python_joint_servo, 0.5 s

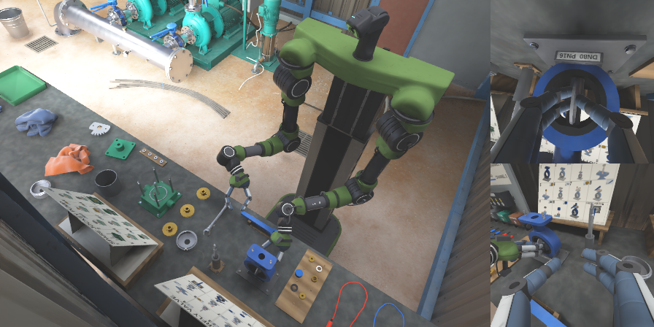R joints 24 -12 118 75 -103 29, 488 -177 1008, 77 49 -41, 53 -85 0, 32, tips 0 -25 145, 12 23 147, -12 23 147. L joints -38 -2 94 -62 -76 -29, 569 33 892, 83 -15 -54, 14 99 -6, 1, tips 0 12 144, 12 -6 146, -12 -7 146. Torso joints 674. Base. Camera 1047 241 2207, -51 -35 -79, -60 80 3
right.servo_j([0.427, -0.209, 2.062, 1.303, -1.804, 0.504])
right.gripper.move(0.032)
right.move_thumb(0.000, -0.025, 0.145)
right.move_index(0.012, 0.023, 0.147)
right.move_middle(-0.012, 0.023, 0.147)
left.servo_j([-0.656, -0.034, 1.645, -1.081, -1.332, -0.512])
left.gripper.move(0.001)
left.move_thumb(0.000, 0.012, 0.144)
left.move_index(0.012, -0.006, 0.146)
left.move_middle(-0.012, -0.007, 0.146)
torso.move(0.674)
base.move(0.000, 0.000, 0.000)

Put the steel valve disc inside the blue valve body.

right.servo_j([0.295, -0.248, 2.003, 1.319, -1.428, 0.378])
right.move_index(0.012, 0.024, 0.147)
right.move_middle(-0.012, 0.024, 0.147)
left.servo_j([-0.655, -0.032, 1.641, -1.081, -1.330, -0.511])
left.gripper.move(0.005)
left.move_thumb(0.000, 0.014, 0.144)
left.move_index(0.012, -0.008, 0.146)
left.move_middle(-0.012, -0.009, 0.146)
